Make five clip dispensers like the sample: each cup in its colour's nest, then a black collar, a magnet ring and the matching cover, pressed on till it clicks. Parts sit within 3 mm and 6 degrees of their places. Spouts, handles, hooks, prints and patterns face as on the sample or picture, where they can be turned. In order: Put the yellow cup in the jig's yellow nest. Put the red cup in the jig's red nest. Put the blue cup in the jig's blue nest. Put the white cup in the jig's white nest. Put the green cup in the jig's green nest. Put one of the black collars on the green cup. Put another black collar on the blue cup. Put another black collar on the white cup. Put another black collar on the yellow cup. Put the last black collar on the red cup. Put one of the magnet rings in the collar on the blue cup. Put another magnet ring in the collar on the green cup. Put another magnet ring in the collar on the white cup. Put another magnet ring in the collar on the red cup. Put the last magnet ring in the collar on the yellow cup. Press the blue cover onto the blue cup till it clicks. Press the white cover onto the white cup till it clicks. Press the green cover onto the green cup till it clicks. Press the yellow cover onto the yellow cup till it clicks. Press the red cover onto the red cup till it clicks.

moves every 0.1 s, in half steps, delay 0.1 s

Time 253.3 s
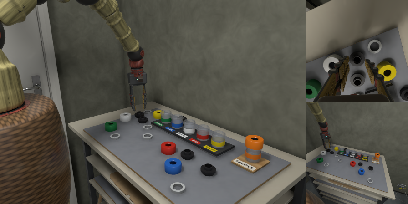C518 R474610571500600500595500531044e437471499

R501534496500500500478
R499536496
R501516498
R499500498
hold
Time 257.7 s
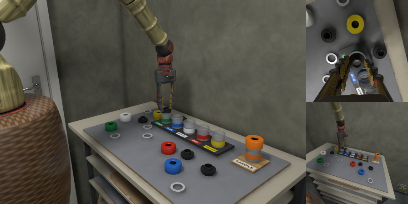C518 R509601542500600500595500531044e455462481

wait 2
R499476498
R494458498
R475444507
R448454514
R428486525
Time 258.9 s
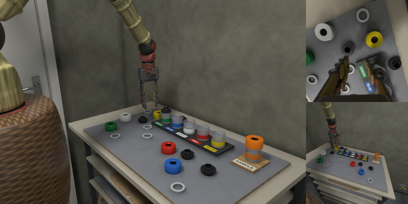C518 R487601550500600499595500531044e444458487

R467534507
R485524502
R496510499
hold
R499496498
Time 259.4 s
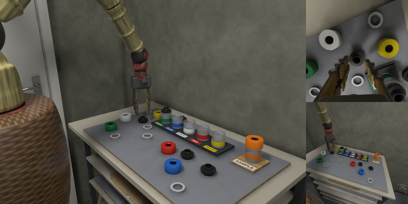C518 R480610552500600499595500531044e442463491

hold
hold
R501516498
R501532498500500500478
R499534496
R500514500
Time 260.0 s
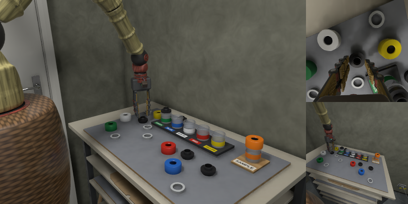C518 R479614552500600499595500531044e442466492

R499502498
hold
hold
hold
hold
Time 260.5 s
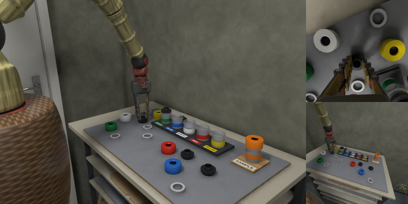C518 R479616553500600500595500531028e442467492

hold
hold
R499478496
R502456494
R509428492
R517412484
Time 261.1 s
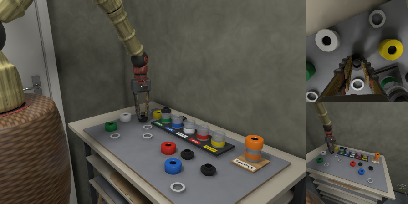C518 R480613552500600500595500531027e442464491

R534408475
R550416464
R566436452
R576452447
R582472440
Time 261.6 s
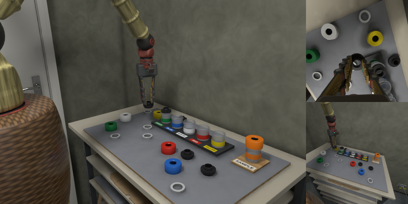C518 R489593546500600500595500531027e444451483

R586486439
R586498439
R584502441
R574508446
R561514455
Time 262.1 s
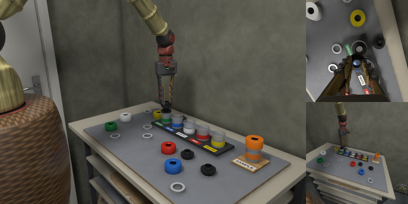C518 R511590532499600500595501531027e455452474

R540520470
R522518481
R509514492
R501504496
R499500496
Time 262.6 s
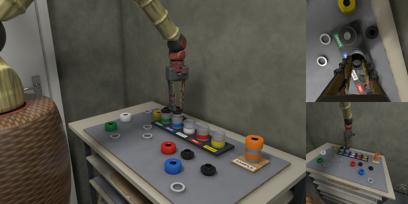C518 R521595526500600500595500531027e461456472

hold
hold
hold
R499496498
R499502498
R497510497
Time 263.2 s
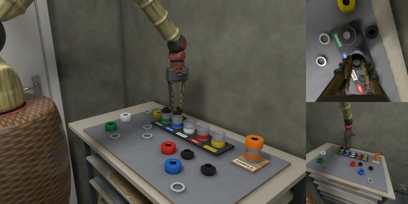C518 R521596526500600500595500531027e461457472

R497518497
R499520498
R501516498500500500516
R501508498
hold
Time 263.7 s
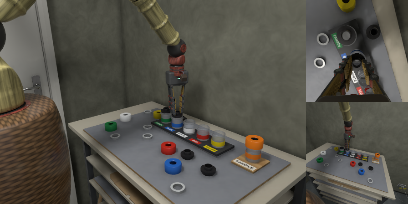C518 R521600526500600499595501531027e462460473

hold
hold
hold
R499498496
hold
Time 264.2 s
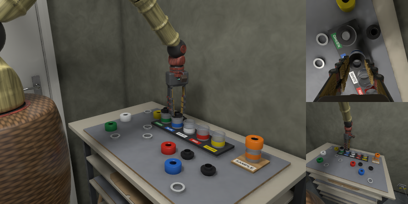C518 R521601526500600500595500531044e462460473

hold
hold
R499484498500510500500
R499470502500520500500
R505456512502530499500
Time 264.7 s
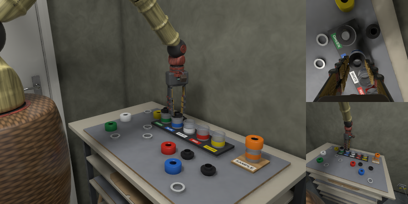C518 R521600526500600499596500527044e462460473

R508452521502536501500
R514464537500538500500
R518482553500538500500
R518504559500540500500
R521516558502540501500
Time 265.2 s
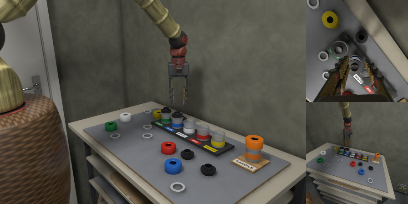C518 R524592535500600500600500496044e461459475

R519526551502540501500
R516532546502538501500
R512540539501538498500
R510548530501540498500
R507548519502540499500
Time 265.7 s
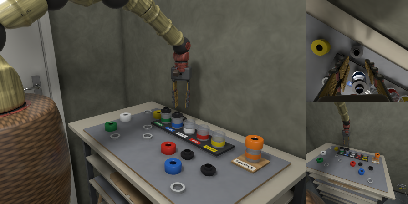C518 R528601548500600499592500462043e464475483

R504542509502538499500
R501528502502532499500
R499514498502526501500
R499504496502514501500
hold
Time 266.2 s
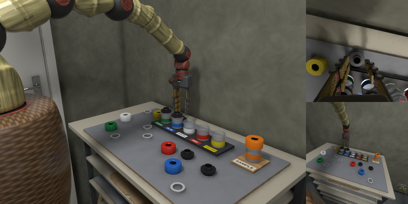C518 R529610551500600500578500437043e465486485

hold
hold
R497516497
R497534497500500500479
R497534495
R501516498
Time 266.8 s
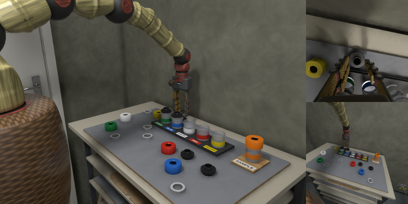C518 R529614551499600500577500437043e466489485

hold
hold
hold
hold
hold
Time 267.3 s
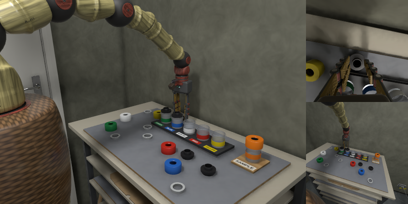C518 R529616551500600500577500437036e466491486

hold
hold
R499476496500500500494
R498454493
R499422487
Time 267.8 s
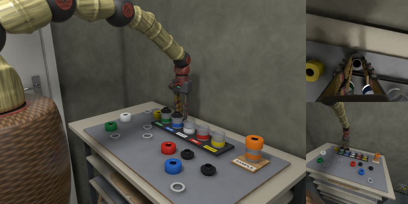C518 R529616551499600500577500437027e466490485

R499408475
R503400455
R505410433
R506434412
R508458398
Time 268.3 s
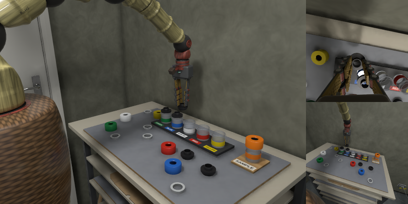C518 R530595543500600500577500437027e464469479

R509484390
R511496391
R507508402
R507516419
R503520445
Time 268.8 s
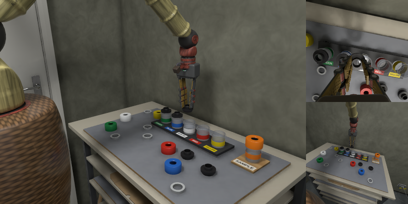C518 R532591518499600501577501437027e466456466

R501520467
R500514485
hold
R498500499
hold
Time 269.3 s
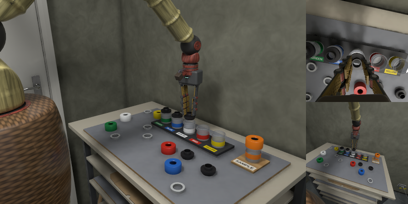C518 R533596510499600500577500437027e468457463

R497496497
hold
hold
R499506498
R499516498
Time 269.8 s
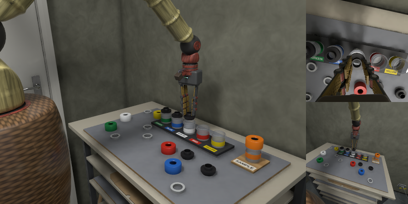C518 R533596510499600500577500437027e468456463

R499522498
R499518498501500498516
R499510498
R499504498
hold
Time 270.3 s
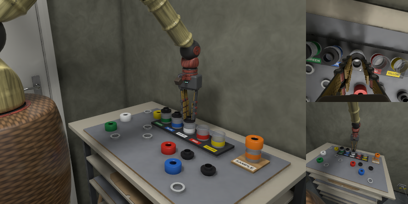C518 R533601510500600500577500437028e469459464

hold
hold
hold
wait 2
R497476495
R496456491
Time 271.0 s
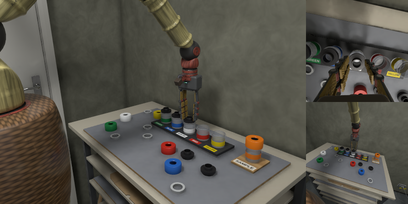C518 R533601510500600500577500437044e469460464

R493438467
R485444437
R482470410
R480504394
R481536393
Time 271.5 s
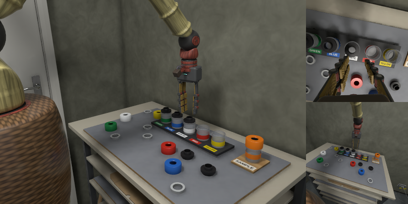C518 R531590499501600500577500437044e466448456

R484546397
R483552401
R481550405
R482548418
R483542435
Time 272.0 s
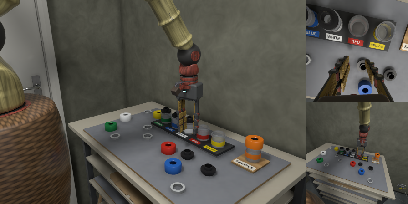C518 R527602474500600501577500437043e469448445

R489532459
R493522479
R498510493
hold
R498496499
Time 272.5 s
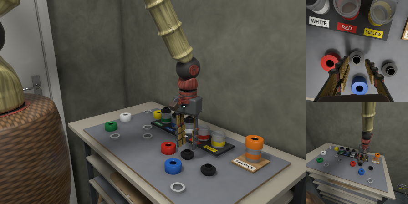C518 R525610464500600500577500437044e472452441

hold
hold
hold
hold
R497498503
hold
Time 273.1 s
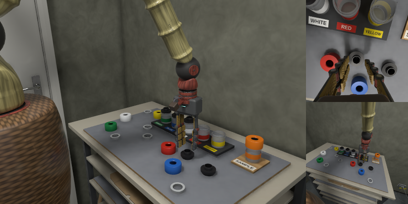C518 R525610464500600500577500437044e472452441

hold
hold
R498514499
R498530499500500500479
R498532499
R499518502
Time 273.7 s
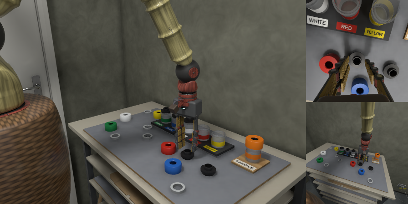C518 R525613464500600500577500437044e473454442

hold
R496498499
hold
hold
hold
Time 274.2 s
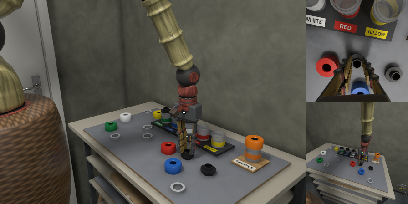C518 R525616464500600500577500437028e474456442

hold
R498496499500500500494
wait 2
R500478500
R507458504
R528434512
R544426519
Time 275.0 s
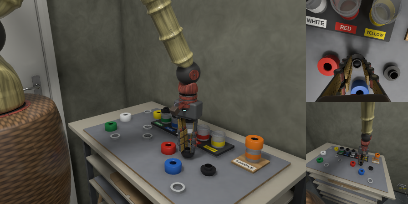C518 R526613464500600500577500437028e473454442

R565426527
R576434532
R583442536
R585450537
R578466533
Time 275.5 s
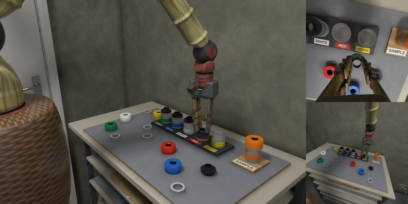C518 R542596472499600500577500437028e474451443

R567484528
R543504518
R522516510
R503516503
R498508501
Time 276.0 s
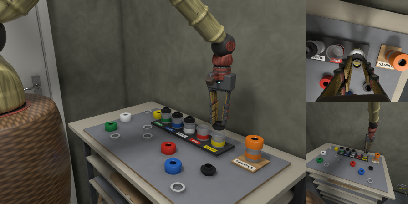C518 R557594478499600500577501437028e480460445

hold
hold
hold
R498506499
R498514499
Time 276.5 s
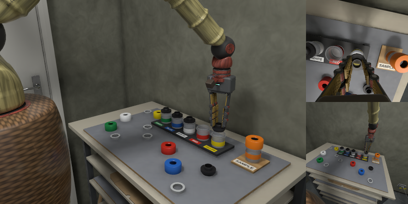C518 R557596479500600500577500437028e480461446

R496520499
R496518499500500500516
R496512499
R496504499
hold
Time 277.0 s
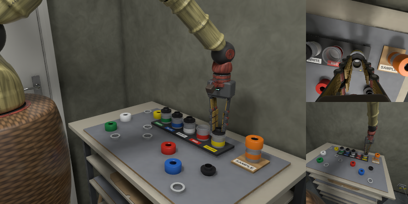C518 R557601478499600500577500437028e482464446

R496498499
hold
hold
hold
hold
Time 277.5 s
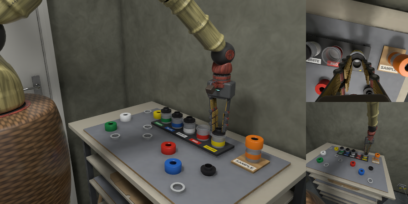C518 R557601478500600500577500437032e482464446

hold
hold
hold
hold
R495478496
R492460491
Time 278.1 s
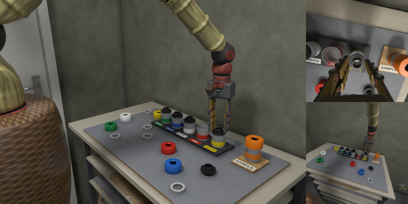C518 R557601478499600500577500437044e482464446

R482448468
R470456444
R462482422
R458508413
R455532410
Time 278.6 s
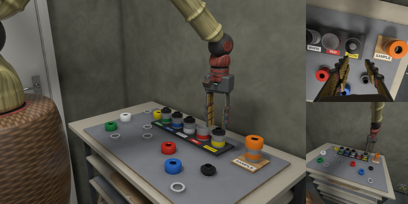C518 R552593466500600500577500437044e478453440

R460538414
R459544418
R460544422
R464540431
R472536444
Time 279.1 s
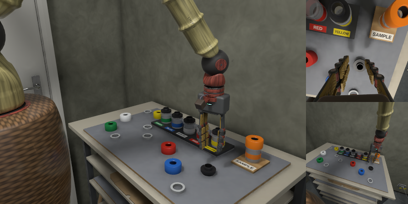C518 R542604445499600501577501437044e478452429

R481528465
R488520482
R493508496
hold
hold
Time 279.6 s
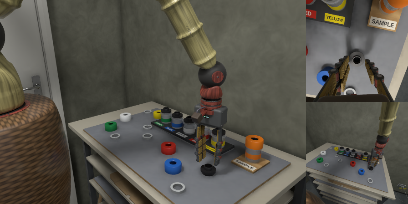C518 R539610438499600500577501437044e479455425

hold
R498496499
R498508499
R498526499
R498534501500500500478
R498522501
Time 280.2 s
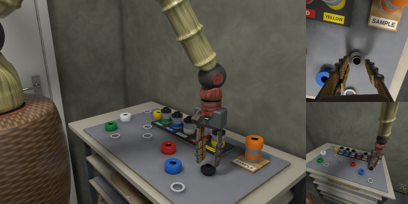C518 R539613438499600500577501437044e480457426

R498508499
hold
hold
R498494501
hold
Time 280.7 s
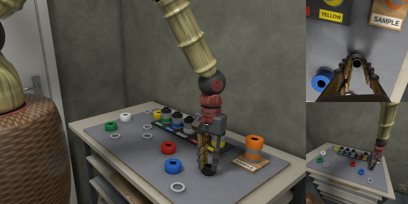C518 R539616438499600500577501437028e481459426

hold
hold
hold
R497482510
R500466523
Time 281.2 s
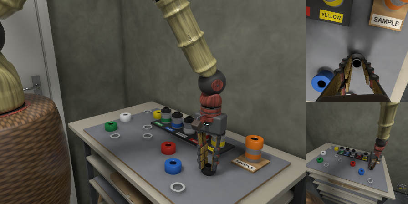C518 R540616438499600500577501437027e481459426

R503450547
R504444566
R506442581
R508444588
R508448590
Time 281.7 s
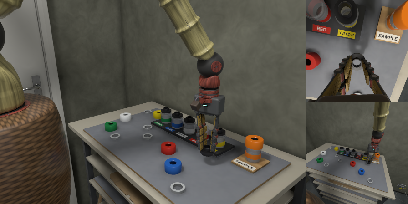C518 R541604453500600500577500437027e477453432

R508450590
R507452591
R506454593
R508460596
R508470594
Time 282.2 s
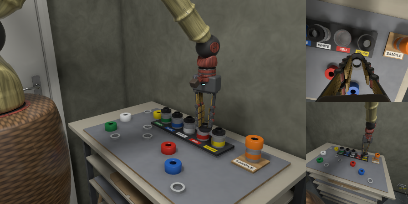C518 R543593476500600500577500437027e474450444

R507490583
R505510568
R503522540
R501522519
R499516502
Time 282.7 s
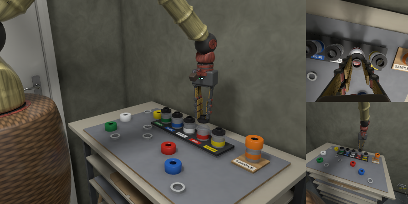C518 R545594494499600499577500437027e474456454

R499506498
hold
hold
hold
R498506499
R498516499
